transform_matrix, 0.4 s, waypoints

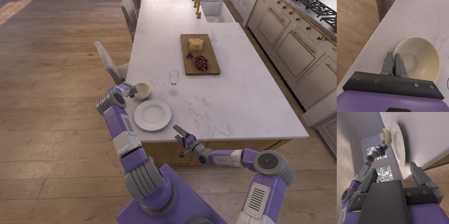R 336 277 1028, 9 97 -21, -2 -21 -98, 94. L 370 763 979, 33 46 -82, 90 -41 13, 10. Camera 22 49 1818, 41 38 -83, 69 -73 0
right matrix: 0.996 -0.016 0.086 0.336 -0.088 -0.212 0.973 0.277 0.003 -0.977 -0.213 1.028; gripper: 0.094
left matrix: 0.276 0.901 0.335 0.370 0.783 -0.413 0.465 0.763 0.557 0.134 -0.820 0.979; gripper: 0.010

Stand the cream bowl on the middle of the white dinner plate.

left matrix: 0.274 0.900 0.339 0.369 0.783 -0.413 0.465 0.763 0.559 0.138 -0.818 1.022; gripper: 0.000
